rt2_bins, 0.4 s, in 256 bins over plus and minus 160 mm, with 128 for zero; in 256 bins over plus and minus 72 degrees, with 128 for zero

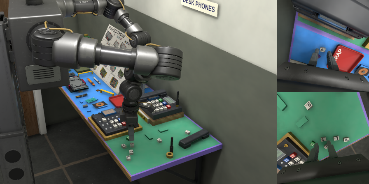R 360 -183 54, 0 0 -100, -20 -98 0, 28. L 518 203 42, 0 0 -100, -94 -34 -1, 28. Base. Camera 27 -1367 881, 26 85 -45, 96 -30 0

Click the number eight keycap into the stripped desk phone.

0 129 125 121 128 127 126 190 128 128 128 128 128 128 191 128 128 128
